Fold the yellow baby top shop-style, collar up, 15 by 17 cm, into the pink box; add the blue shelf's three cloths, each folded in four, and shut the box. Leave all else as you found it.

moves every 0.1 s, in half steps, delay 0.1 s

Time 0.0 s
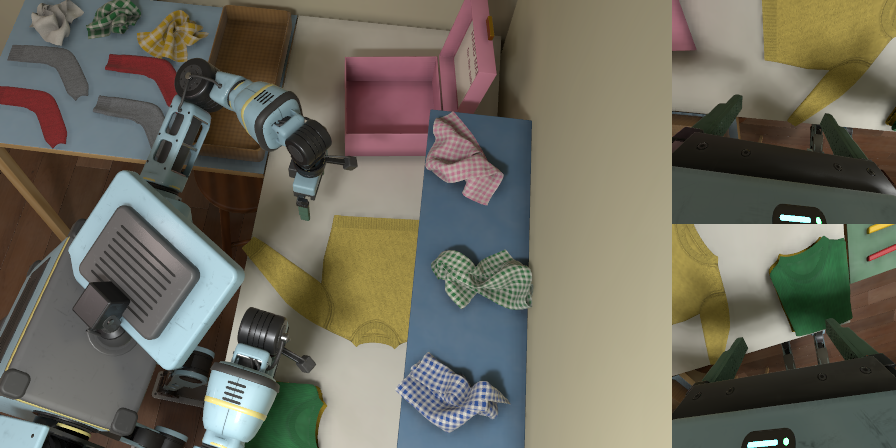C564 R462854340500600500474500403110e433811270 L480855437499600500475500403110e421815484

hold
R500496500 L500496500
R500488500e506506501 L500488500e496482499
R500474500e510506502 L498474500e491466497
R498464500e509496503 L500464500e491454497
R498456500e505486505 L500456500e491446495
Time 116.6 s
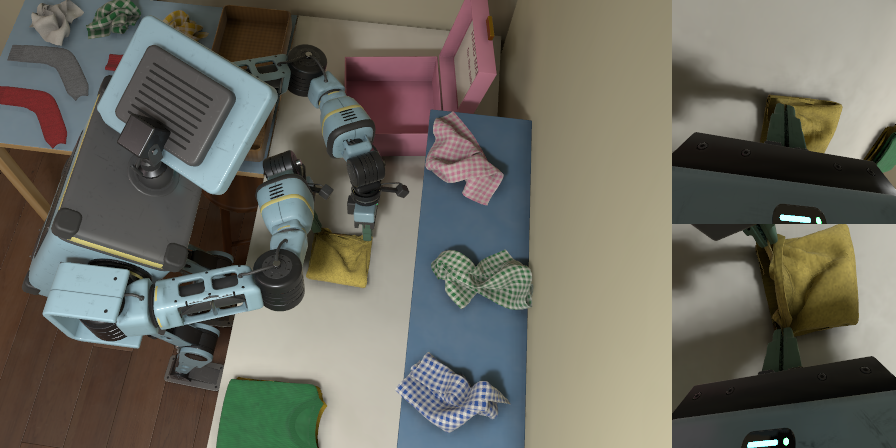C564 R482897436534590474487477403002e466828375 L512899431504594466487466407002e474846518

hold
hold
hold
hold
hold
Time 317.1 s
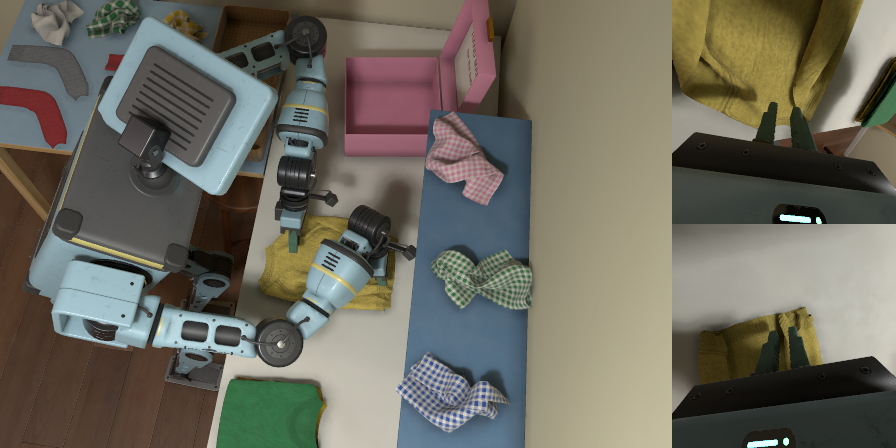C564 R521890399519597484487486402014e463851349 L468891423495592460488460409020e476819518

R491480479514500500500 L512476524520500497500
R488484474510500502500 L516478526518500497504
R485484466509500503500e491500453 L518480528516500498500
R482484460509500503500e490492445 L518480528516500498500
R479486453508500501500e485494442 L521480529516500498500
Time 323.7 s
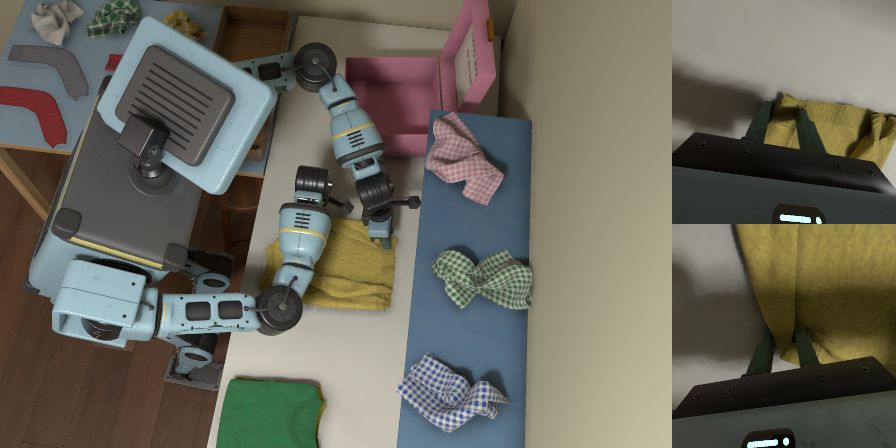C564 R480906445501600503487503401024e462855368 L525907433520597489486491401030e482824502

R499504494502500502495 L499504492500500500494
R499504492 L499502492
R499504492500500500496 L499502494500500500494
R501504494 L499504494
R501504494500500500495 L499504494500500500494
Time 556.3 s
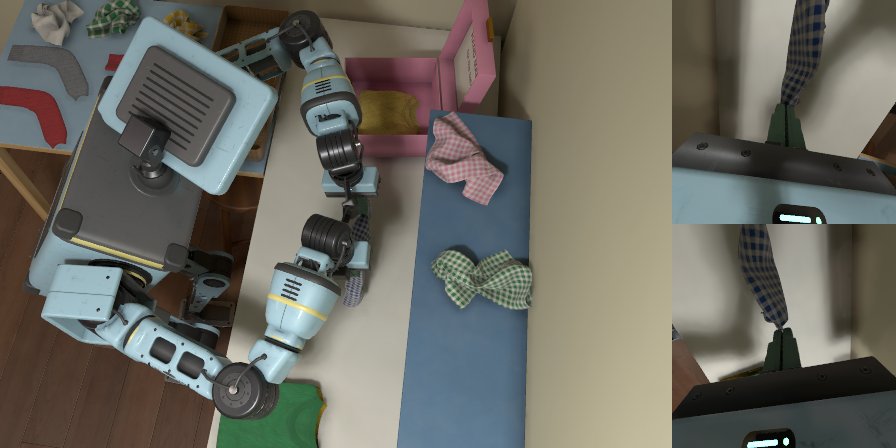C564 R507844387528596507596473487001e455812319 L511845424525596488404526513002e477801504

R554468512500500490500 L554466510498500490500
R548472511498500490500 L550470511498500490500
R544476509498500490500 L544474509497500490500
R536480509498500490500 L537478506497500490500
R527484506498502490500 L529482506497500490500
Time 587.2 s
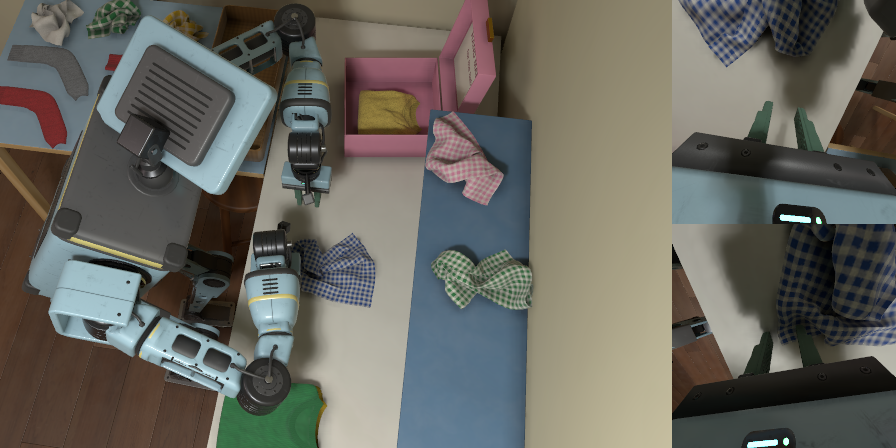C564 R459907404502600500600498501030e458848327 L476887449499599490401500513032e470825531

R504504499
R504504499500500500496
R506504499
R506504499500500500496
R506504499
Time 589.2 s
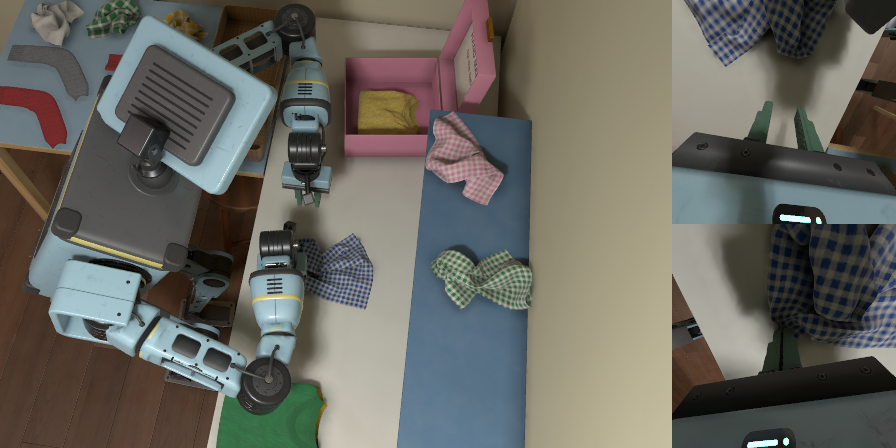C564 R463907404502600500600498501001e458848327 L476887449499599490401500513032e470825531

hold
R499496496502502500500e501490494 L500502498
R499486492502504500500e500484488 L499504496
R498480490504506499500e495490483 L497504492502500500500
R498480488 L497504492
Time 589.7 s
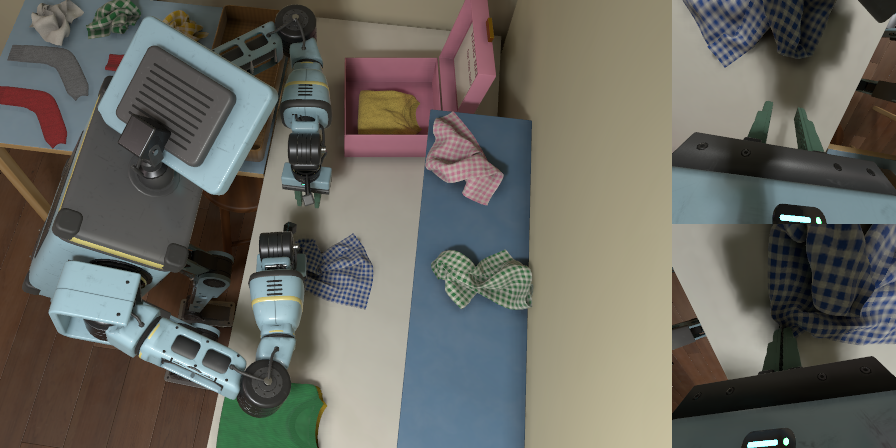C564 R462905403502600502600498498001e458846325 L476887448499600490401500513032e470825530

R497488482502504500500 L497506492
R497492478502506500500 L495508493
R496496474504506499500 L494508489502500500500
R495496468502506500500 L494506487
R494498462502506500500 L494506485502500500500
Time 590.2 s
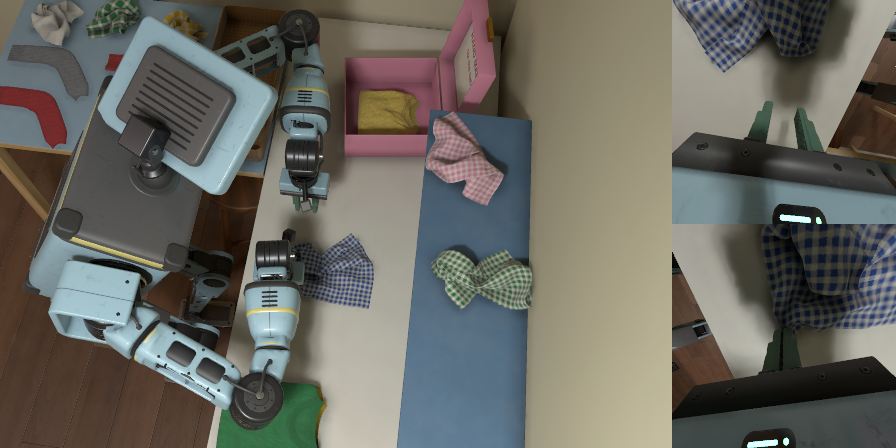C564 R461902396503600504600497493001e454845317 L475889445499600491401500513032e472826526

R494498462502506500500 L491508483504500499500e514496474
R495498464502506500500 L488510477504500497500e517494465
R495498468502506500500 L487510470504500497500
R496500472502506500500 L485510466
R497500480502504498500 L485510466504500499500
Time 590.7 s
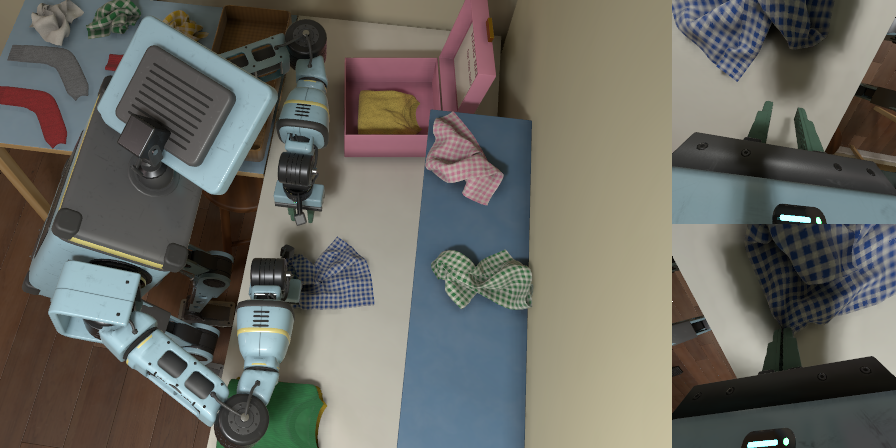C564 R460902388504600506599497488001e449844309 L472891439500600494401501513032e476826520

R498500488 L484510464504500497500
R499500496500502500500 L484510464504500497500
L485510468504500497500
L488510472
L488508477504500499500
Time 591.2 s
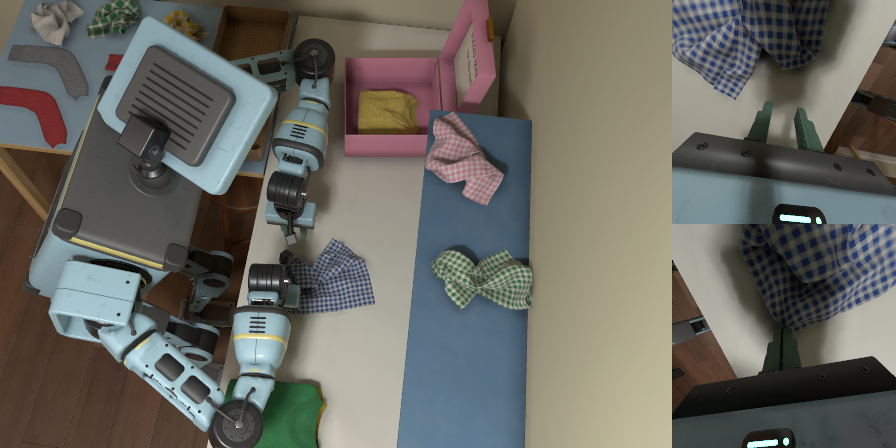C564 R460902386504600507599497487001e446844306 L467894429502600498401502513032e481828505

L491504483504500499500
L497502490
L499500496
hold
hold
R500508498498500498500 L508490499500508500500
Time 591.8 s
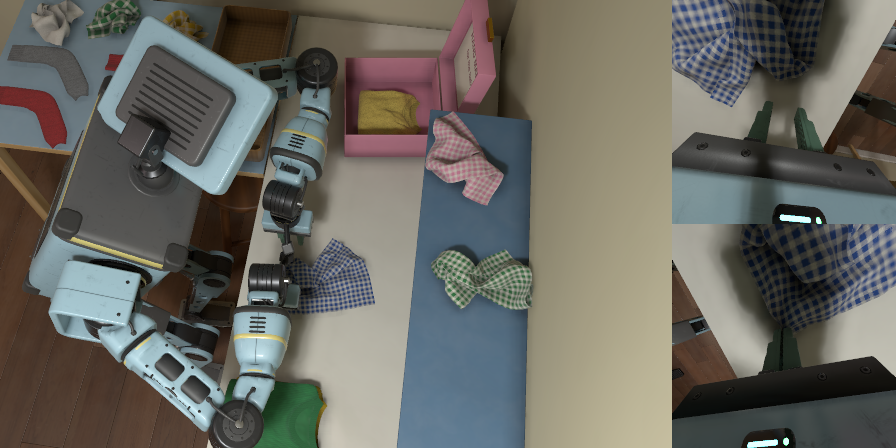C564 R460902386504600507599497487001e446844306 L466895427502600500401502513032e482828501

R500514498495500497500 L516480498500514500500
R498516498495500497500 L523474494500516500500
R496514499495500497510 L527470494502518500500
R494510501498500498509 L529468493502518500500
R492504501500500500517 L529470493500518502500
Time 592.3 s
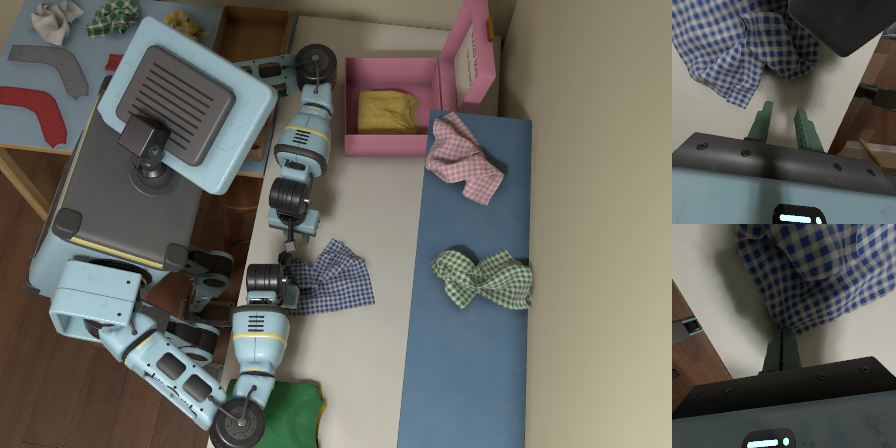C564 R459905385507600503599494487010e447846308 L472889426502600500404502527032e482824501

R490502502 L531478493500516502500e499484496
R490502502500500500513 L531484493502518500500e500482498
R488500502500500502500 L529494491502520500500
R488500502 L527500490500520500500
R486500502 L526506488500522500500
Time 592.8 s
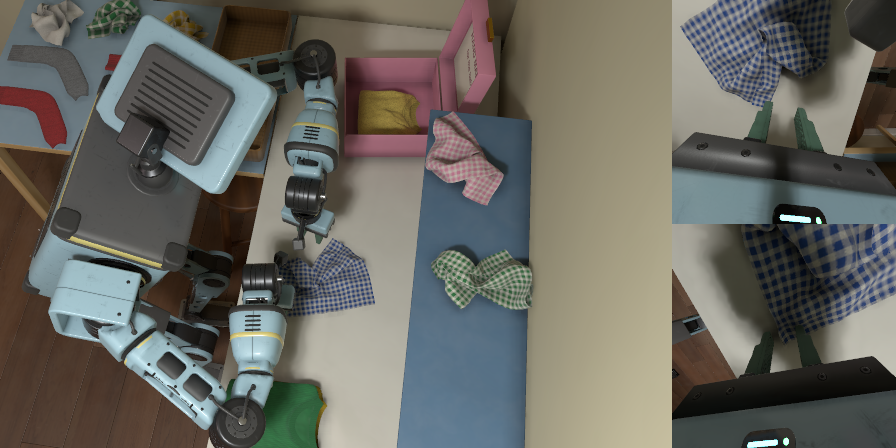C564 R456905386506600503599495487032e446846308 L480884424501600500410501543032e482821500

R488496502498502500500 L530504483500522500500
R492484501498506502500 L530504481502522502500
R498472498496508503500 L529506479502522500500
R501466496496510503500 L531508475500522500500
R504468497496514503500 L530510473500522500500
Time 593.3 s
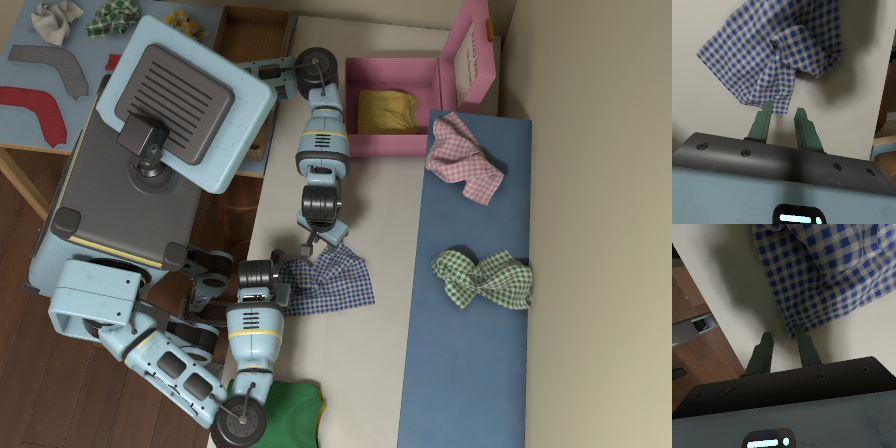C564 R454902386505600502598496483032e447845309 L487886420501600501419500559032e483822496

R504480497498524502500 L530510471500522500500
R504492497500532502500 L530510471502522500500
R504498497502536502500e500502498 L530510469502522500500
R504498497502536502500 L530512469500522500500
R504498497500538502500 L530512469500522500500e501504465
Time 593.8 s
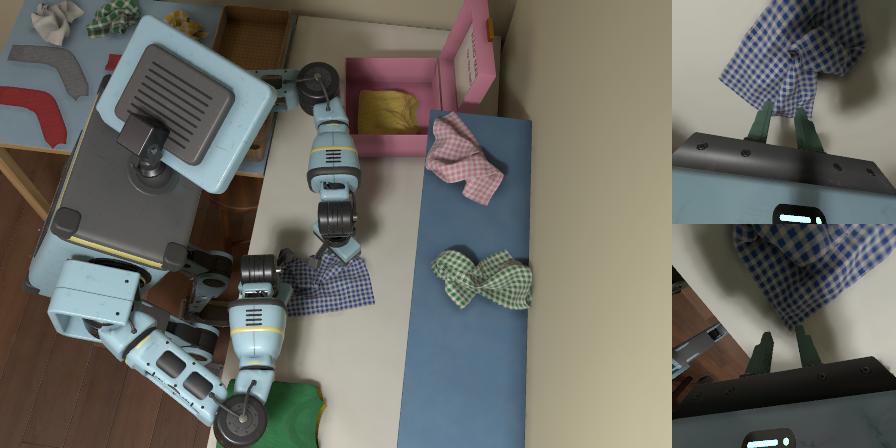C564 R455898385503600500591497458032e448843309 L496889411500600501435499576032e484826485

R504498497500538502500 L529510467500522500500
R504500497502536502500 L527512467500522500500
R504498497502536500500 L527512467500522500500
R504498497500538500500 L525512468502522500500
R504500497500536502500 L524512470502520500500
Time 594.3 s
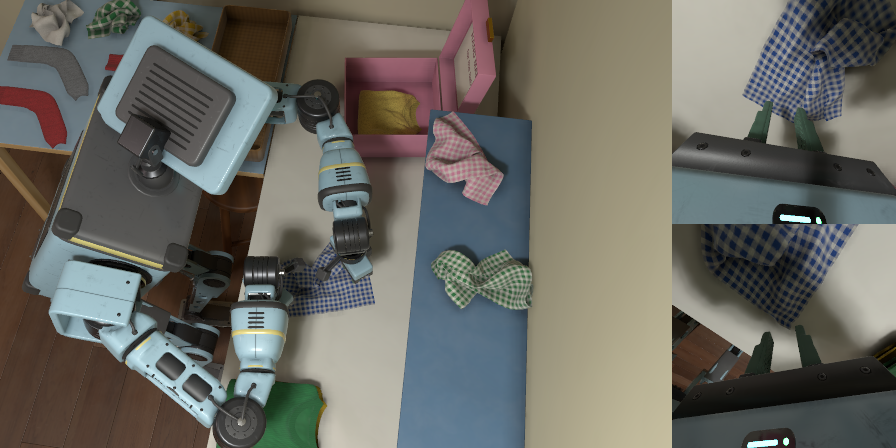C564 R456897385502600500570499429032e448845308 L503892403500600501452499588032e483828474

R506500497502536502500e497498496 L524510472500522500500
R506498497502538502500 L522510472500522500500
R504498497502538502500 L520510475500522500500
R502500498502536502500 L519510477500522500500
R502500498500536500500 L517508479500522500500
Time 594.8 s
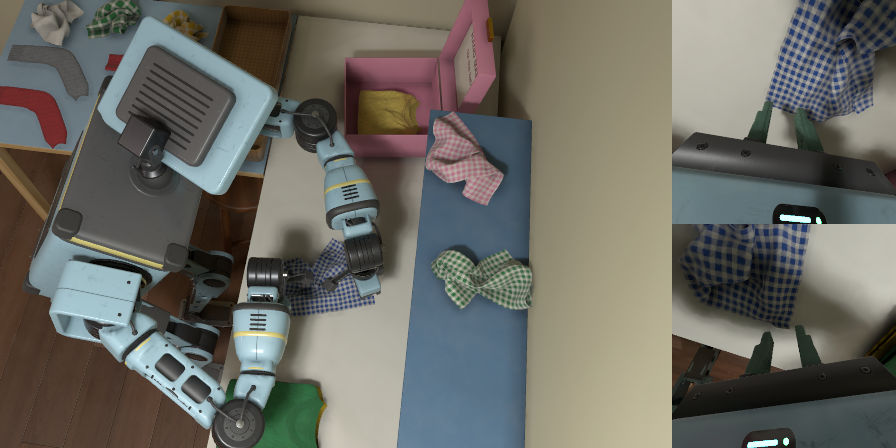C564 R457897384500600501545501411032e447845307 L509895396500600502469498595032e482830466

R504500499500536500500 L513506482502522500500
R502500500502536502500 L512504486502522500500
R502500500502534502500 L510504488500520500500
R500500500500522500500 L507502493500512500500
R500500500500508500500
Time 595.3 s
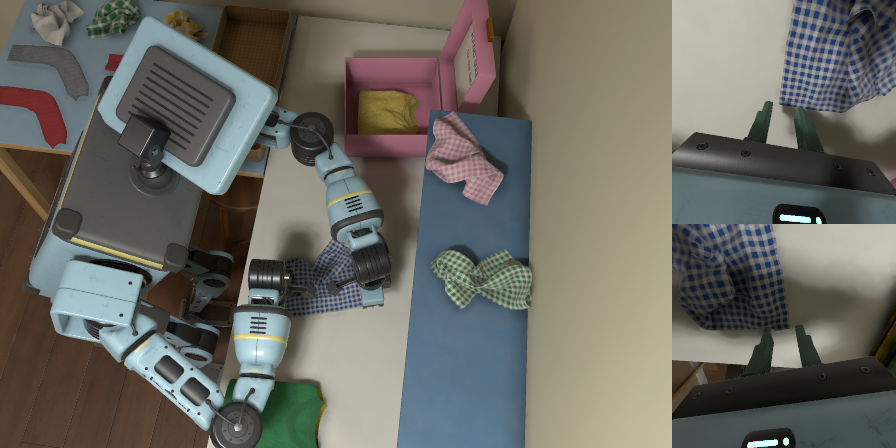C564 R458897384500600502510502401032e446847307 L513897391500600503490497599032e480832459

hold
hold
R504512499 L500514500
R508526499 L500528500
R510536498 L498540500e499516492
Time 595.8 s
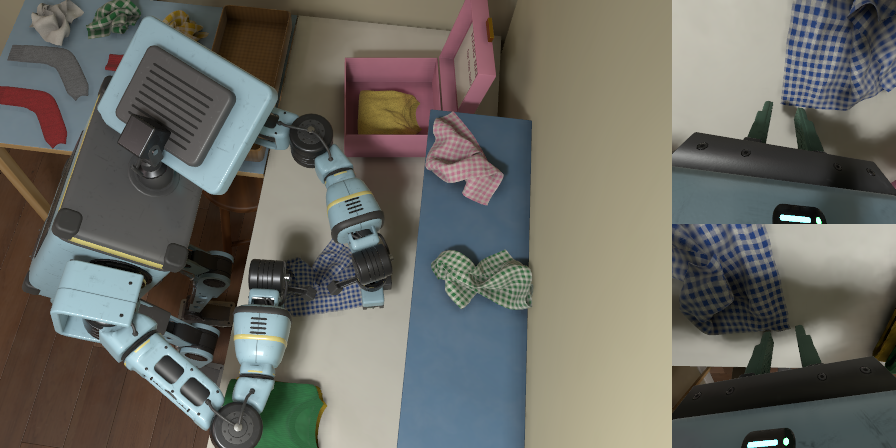C564 R458899384500600502509502400032e445849307 L513899392500600503491497600032e480834459

R512540498 L500542500e497516494
R512536498 L500538500
R508528499 L500530502
R504514499 L500516502
R502504502500500500497
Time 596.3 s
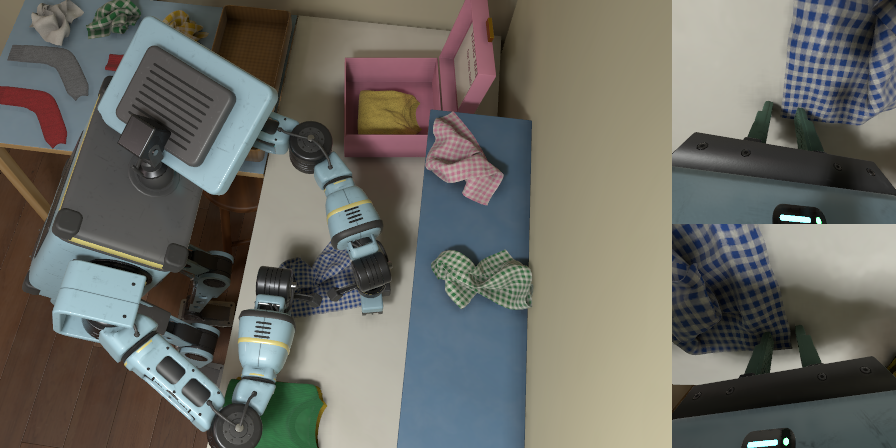C564 R461907383500600502509502400032e444852307 L513908392500600503491497600032e479837458

R502504502500500500497 L498504502
R501506504500500500497 L499504504500500502494
R501504504 L499504506
R501504504498500500496 L499504506500500500492
R499504504 L499504506
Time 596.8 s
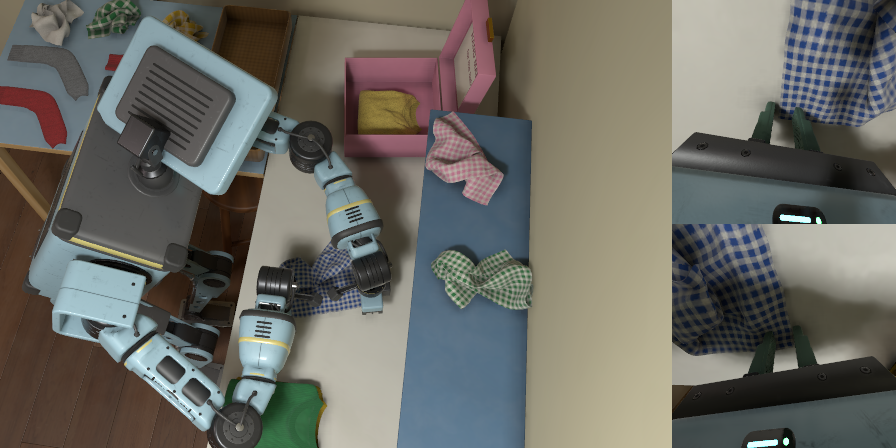C564 R461907384500600502510502400022e445852308 L513908393500600503491497600022e479837459

R499506504500500500496 L501504506500500500496
R499506506 L501504506
R499504506500500500496 L499504506500500500496
L499504506
R501506504498500500496 L501504506502500500496
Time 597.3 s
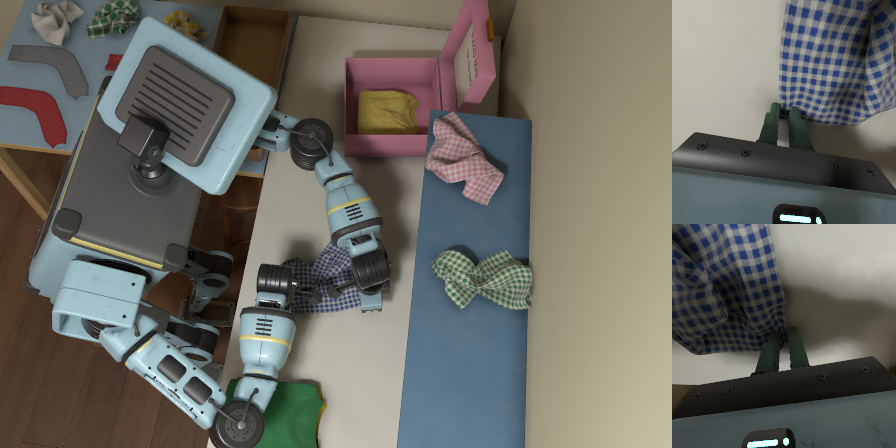C564 R461907385500600502510502400013e446853309 L512908394500600502491498600014e480837461

R499506504 L501504506
R499506504500500500497 L501504506500500502497
R499506506 L501504508
R499506506500500500505e505496505 L501506506500500500500
hold
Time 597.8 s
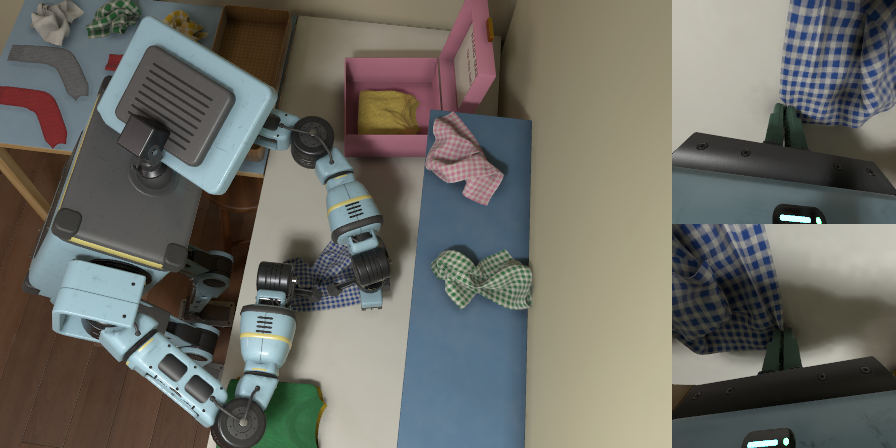C564 R461907386500600502510502400004e447852310 L512908395500600503491497600005e480837462

hold
R500506500
R500506500500500500495 L500506502500500500495
hold
hold
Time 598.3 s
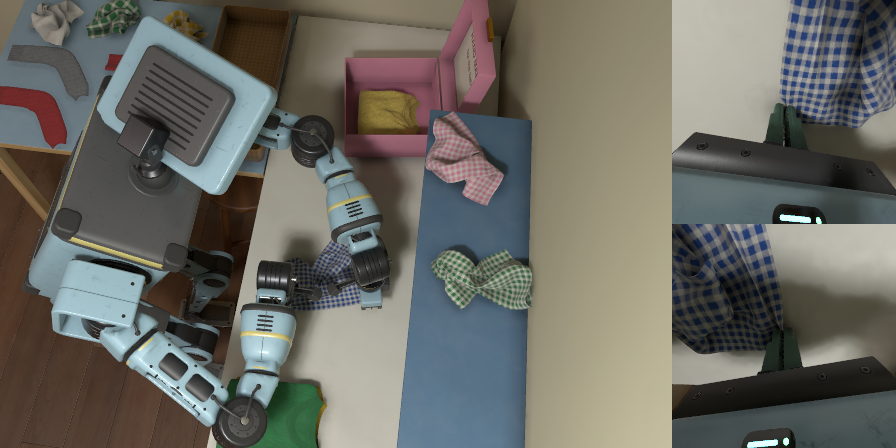C564 R461907387500600502510502400002e447852310 L512908395500600502491498600000e480837462

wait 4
L500506502
hold
hold
L500498502
L500490502
L502484500
L502480498500500500510
L500480498
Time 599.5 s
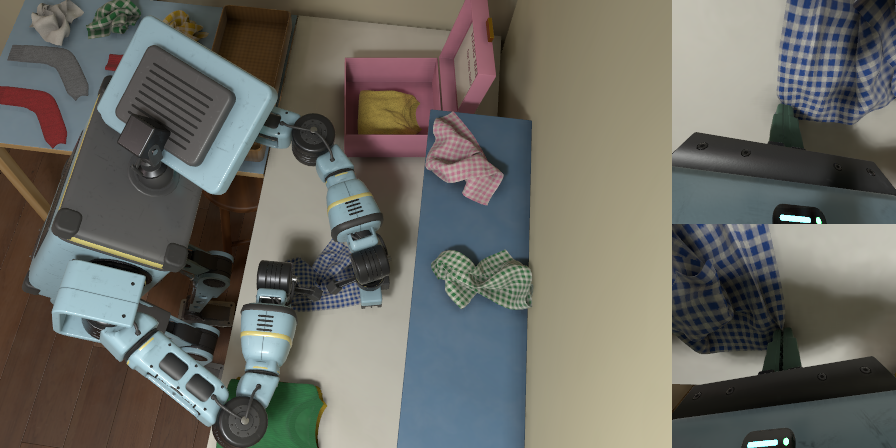C564 R461907387500600502510502401001e447852310 L512906395500600502491498600000e481836462

L500482498500500500518
L501486496
L501488496500500500510
L501490496
L502492498
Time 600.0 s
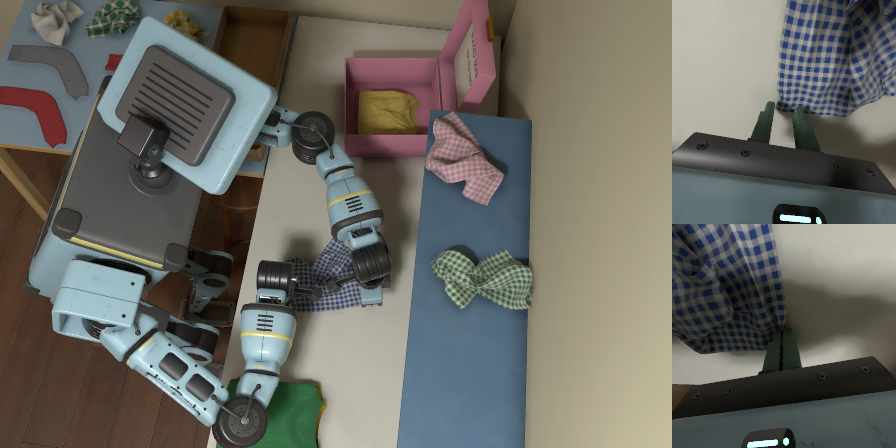C564 R461907387500600502510502401001e447852310 L512901394500600502491498600030e481834462

L500496498
hold
hold
hold
L501510504
L501520508
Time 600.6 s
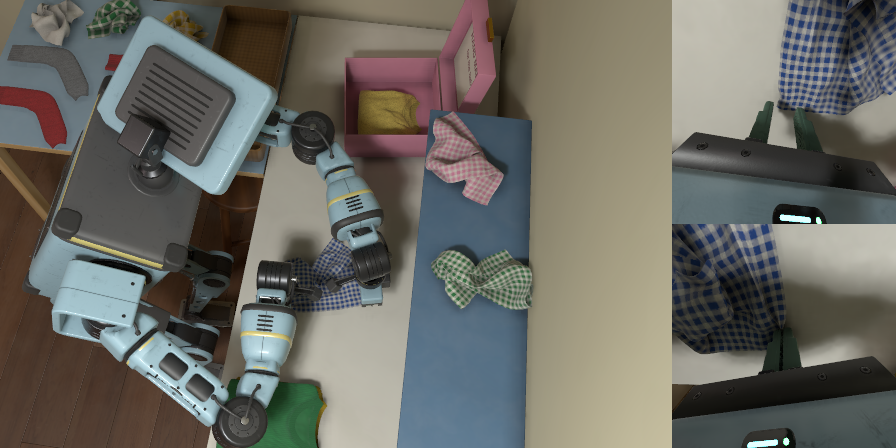C564 R461907387500600502510502401001e447852310 L512901394500600502491498600030e481834462

L500528512498500500500
L500530512e502510516
L500528512498500500500e502508514
L501520508498500500500
L501514506498500500500
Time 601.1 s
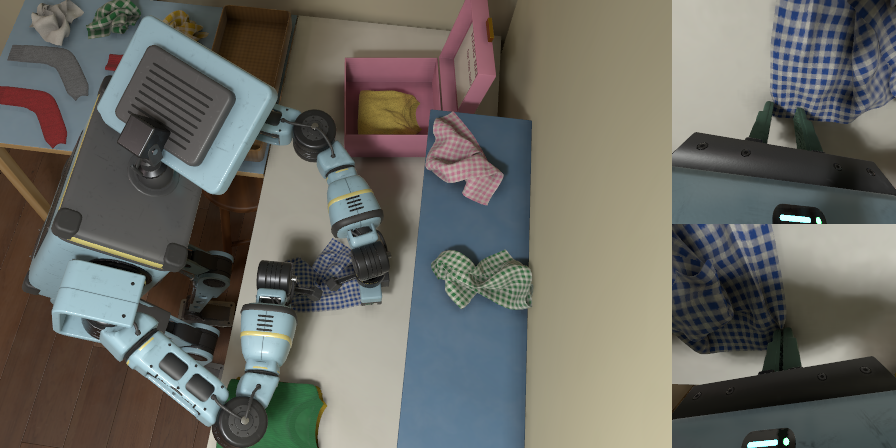C564 R461907387500600502510502401001e447852310 L512907397500600501491499600030e481836465

hold
hold
hold
L500506500500500500497
L500506500500500500508
hold
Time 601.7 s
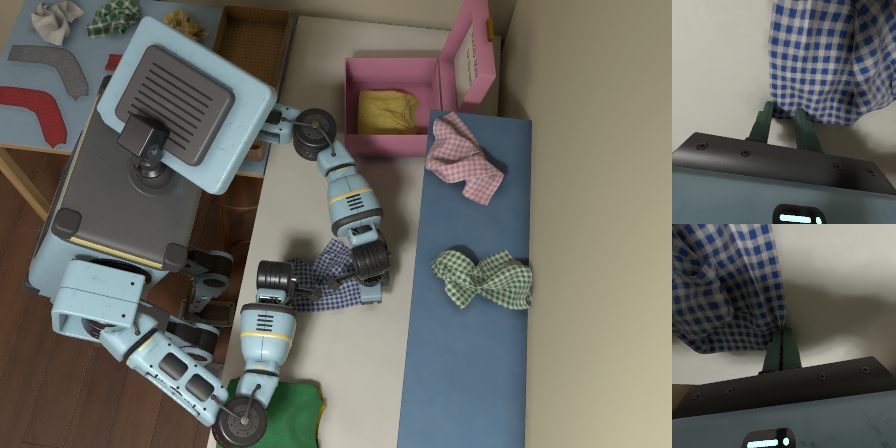C564 R461907387500600502510502400001e447852310 L512908397500600500491501600027e481837466

hold
L500506500502500500497
hold
L500504500500500500497
hold
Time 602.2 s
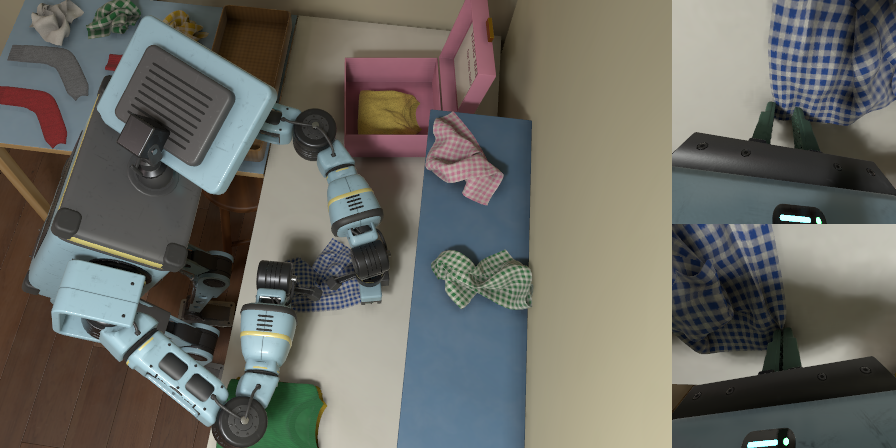C564 R461907387500600502510502400001e447852310 L512908397500600500491500600025e481837466

hold
hold
L500506500502500500497
L500506500502500500508
hold
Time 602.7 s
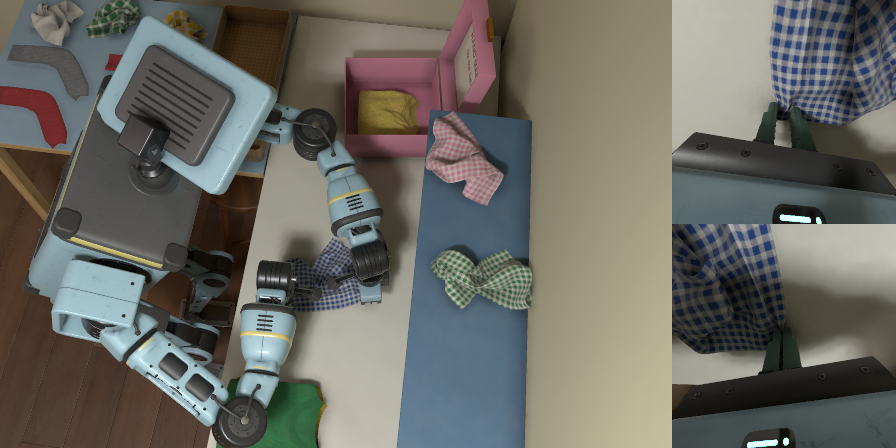C564 R461907387500600502510502400001e447852310 L512908397501600500491500600019e481837466

hold
L500506500500500500497
hold
hold
L500506500500500502497
hold
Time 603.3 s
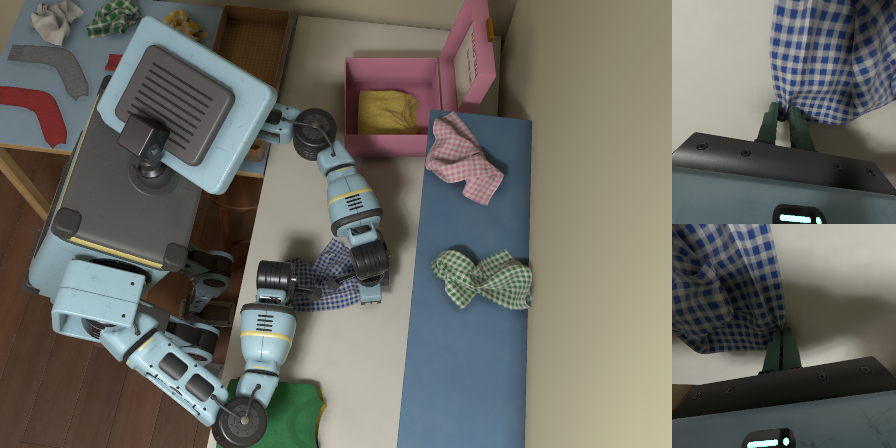C564 R461907387500600502510502400001e447852310 L512908397501600500491500600014e481837466

hold
hold
L500504500500500500497
L500506500500500500508
hold
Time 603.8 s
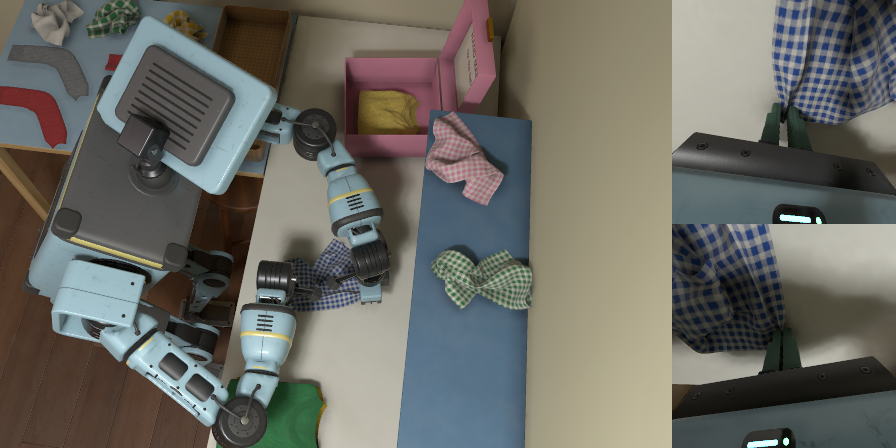C564 R461907387500600502510502400001e447852310 L512908397500600500491500600012e481837466

hold
L500506500500500500497
hold
hold
hold
L502504500502500500497
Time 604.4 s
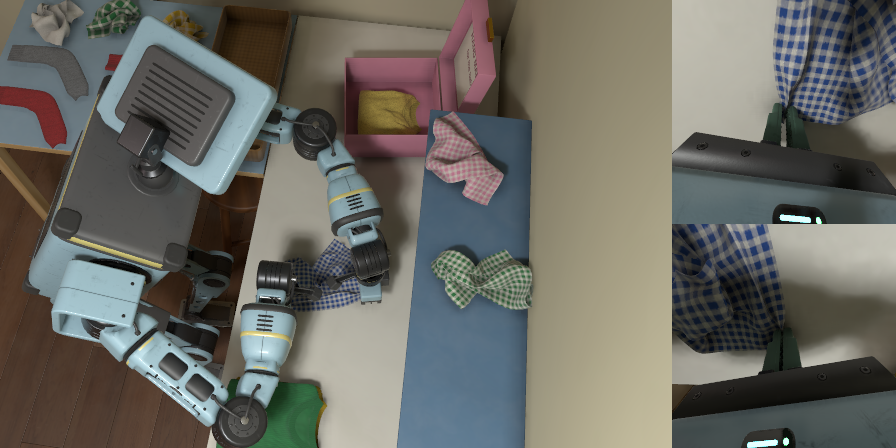C564 R461907387500600502510502400001e447852310 L512908397500600500491500600008e481837466

hold
L500506500500500500505
hold
L500506500500500500495
hold
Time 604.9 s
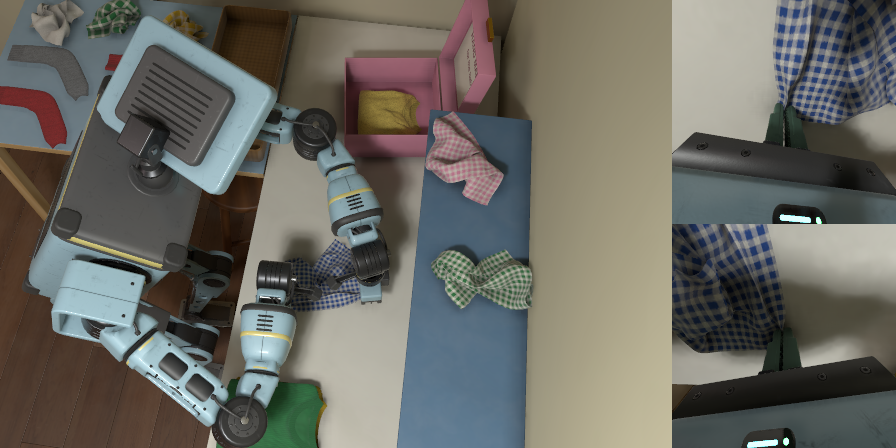C564 R461907387500600502510502400001e447852310 L512908398500600500490500600005e481837466

hold
hold
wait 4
R501492496498490500500 L499494506500490500500
R503480493498480500500 L498482514500480500500
R503466493500474498500 L497470521500474500500
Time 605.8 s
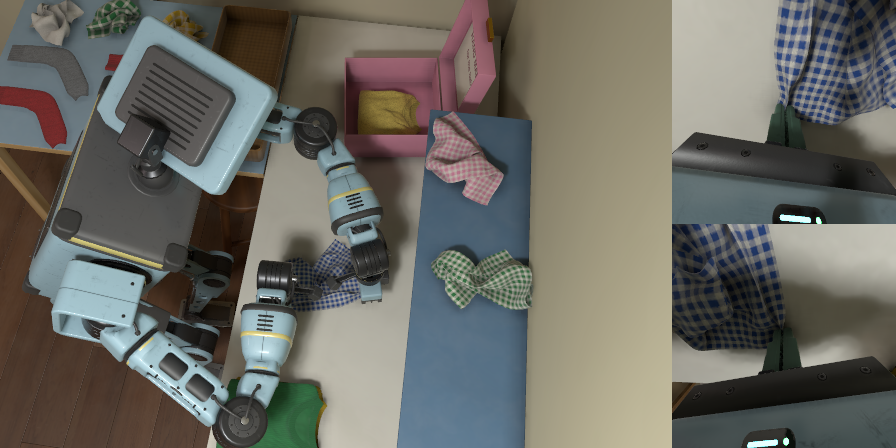C564 R461905386500600501517501401001e447850310 L512906399500600500483500599002e482836468

R503460491500474500500 L495462523500474500500
R504454489498474500500 L493458523500474500500
R507452491498474500500 L494458525500474502500e505470532
R507452493498474498500 L494456529500474502500
R507452495498474498500 L493456531500474500500
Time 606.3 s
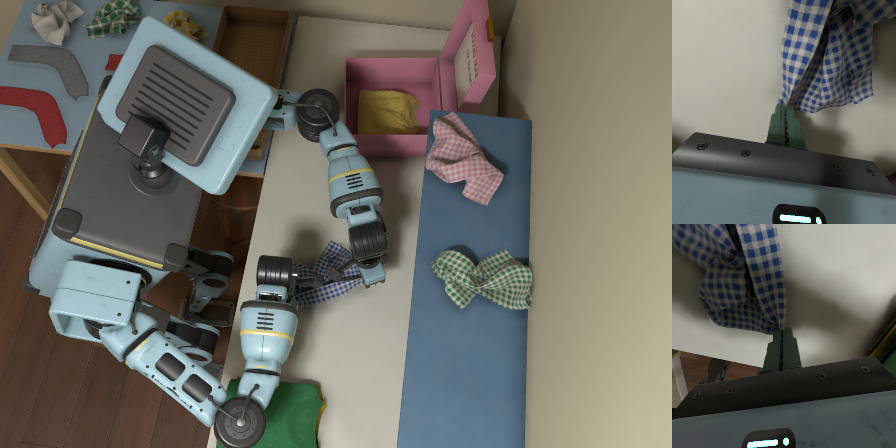C564 R463893384500600501540500408001e448843308 L511895406500600500460500592002e484829477

R512452496500472500500 L491456534498472500500
R516450498502470500500 L489454536498470502500
R518450497502468498500 L486452541499468504500
R522448497502468498500 L483452545497468505500
R526446498504468497500 L481450547496468503500e495472557
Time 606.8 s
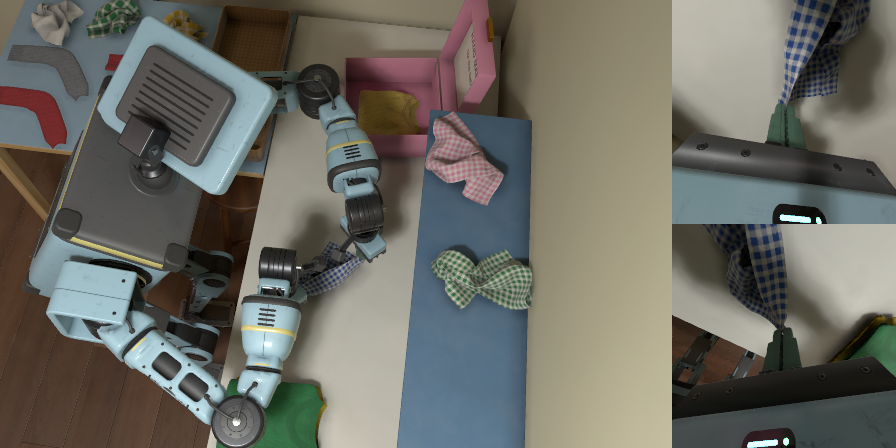C564 R467879383501600502564501423001e449835308 L507882416499600498436501577002e484823490

R528446500504468497500e502466500 L481448549498466502500e494468555
R530446497501466496500 L483446547499466504500e489466550
R532446497501466496500 L486446543497468505500
R534446497504468497500 L491450536497468505500
R538446496502468498500 L495450531496468503500
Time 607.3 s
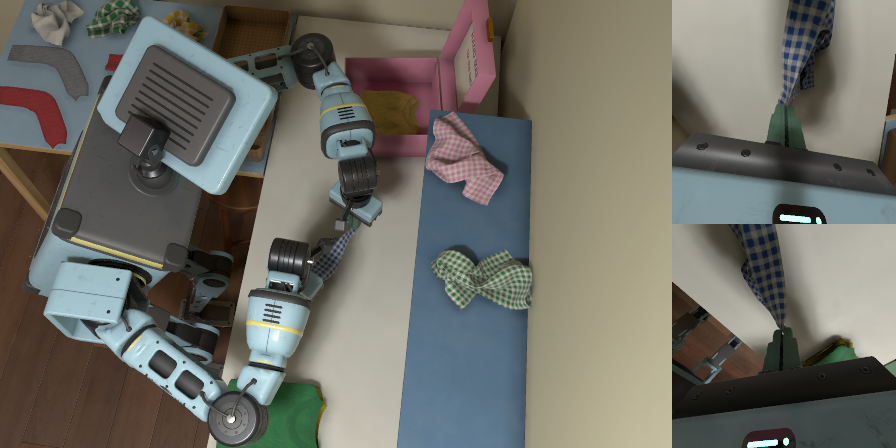C564 R474866383503600505583500444001e450828308 L504869427497600495417501556002e481816501

R544446495499472492500 L502448526497472496500
R548444497496474488500e506454511 L509442521497476490500
R554440498496476486500e504440514 L513440518496476486500
R560438497496478486500e507448517 L515438516496476486500
R564442498496478486500 L519442515496478486500
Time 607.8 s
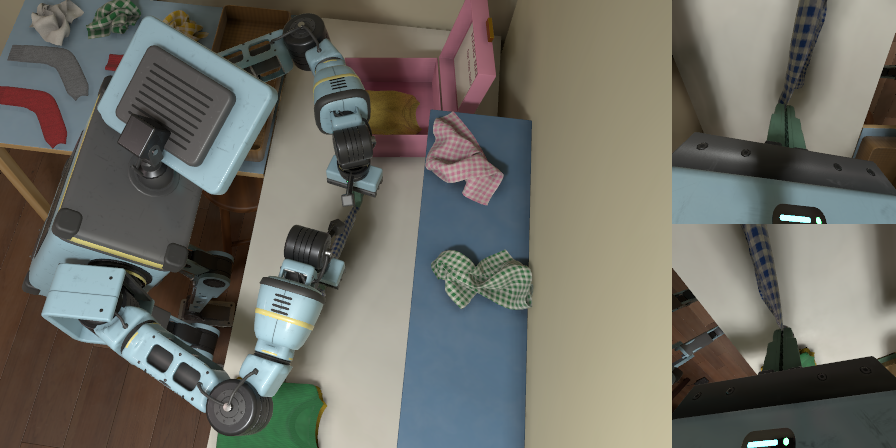C564 R489849382511599505594491468001e452816312 L506852433507599491406509532002e477808510

R564450498496476486500 L522450511496478486500
R562462497496476484500 L523462507496476486500
R556472493496478484500 L523472505496478486500
R552484494496488486500 L526484500496486486500e494486503
R550492494498496488500 L532492497498496486500e498490498
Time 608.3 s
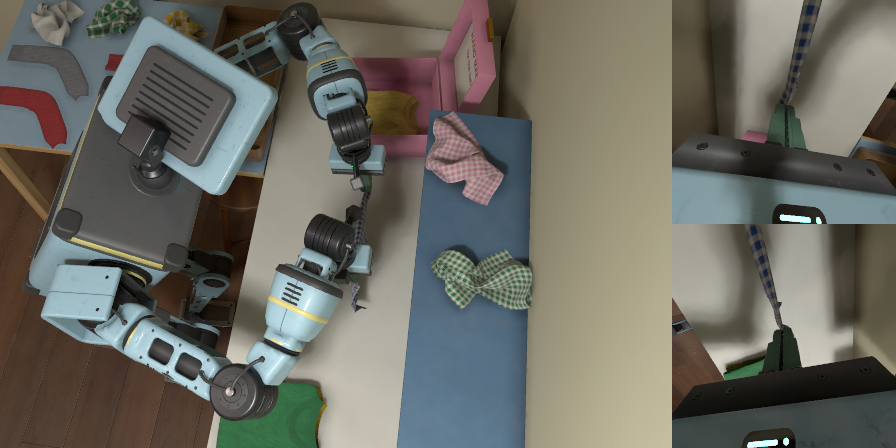C564 R505839381522597504597478487001e454812317 L512843435521597490403522513002e475803512

R547498493498500488500 L540496496498500488500e501496494
R545498493498500488500 L545498493498500488500
R543498493498500486500 L547498493498500488500
R538496494498500486500 L543496493498500488500
R530498495498500488500 L538496494498500488500
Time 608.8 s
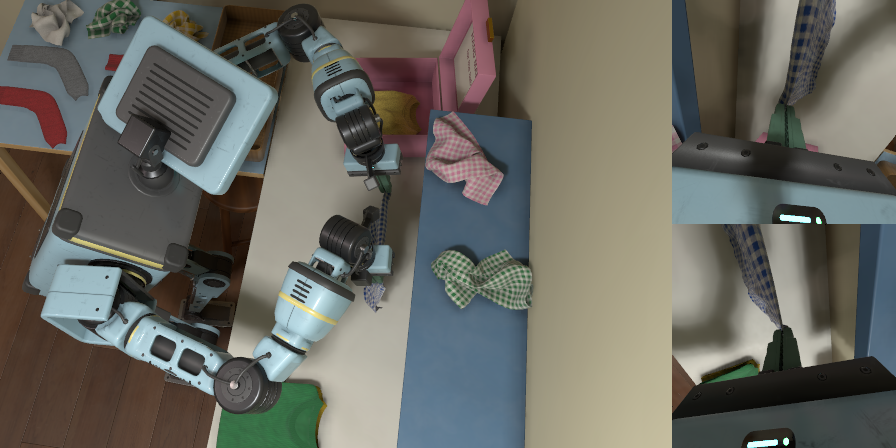C564 R517838379533594503594467487001e455812319 L524842434531594489406532513002e476803509

R524498496498500490500 L530498497500500488500
R514500498499500492500 L516500498
L504500499
hold
hold
